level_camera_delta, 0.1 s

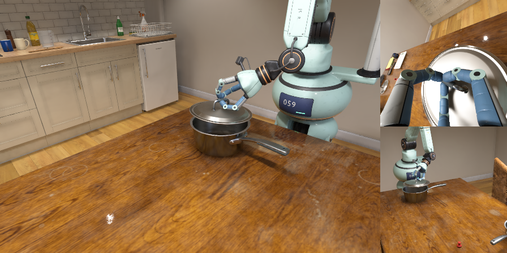R 87 291 783, -84 51 18, 54 80 25, 7, tips 0 -8 131, 7 2 129, -16 11 133. Camera 480, -2 45 89, 100 3 0

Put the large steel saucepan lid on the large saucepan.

R498518507501500495493t500513490i484493485m522483477
